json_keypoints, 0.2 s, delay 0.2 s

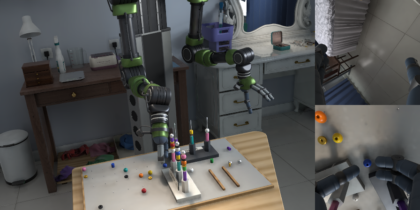R 479 -369 39, 0 1 -100, -77 64 0, 23, tips 0 -21 129, 12 20 131, -12 20 130. L 438 224 68, 66 0 -76, -75 6 -65, 126, tips 0 75 145, 12 -74 147, -12 -74 147. Base. Camera 1346 -957 670, -77 52 -37, 59 81 -9
{"right": {"points": [479.4, -369.7, 158.9, 495.9, -382.6, 38.8, 462.8, -355.1, 39.0], "thumb": [0.0, -20.6, 129.1], "index": [11.5, 19.5, 130.6], "middle": [-11.5, 19.5, 130.4]}, "left": {"points": [359.2, 224.5, 158.5, 382.8, 228.1, 20.0, 492.9, 220.0, 115.6], "thumb": [0.0, 75.2, 145.4], "index": [11.5, -74.1, 146.5], "middle": [-11.5, -74.1, 146.5]}, "base": [0.0, 0.0, 0.000]}

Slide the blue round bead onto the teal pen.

{"right": {"points": [478.9, -369.8, 132.8, 495.8, -383.8, 12.9, 462.6, -356.2, 12.7], "thumb": [0.0, -20.7, 129.0], "index": [11.5, 19.6, 130.5], "middle": [-11.5, 18.9, 130.4]}, "left": {"points": [359.1, 224.4, 158.5, 382.7, 228.1, 20.0, 492.8, 219.9, 115.7]}, "base": [0.0, -0.1, 0.000]}
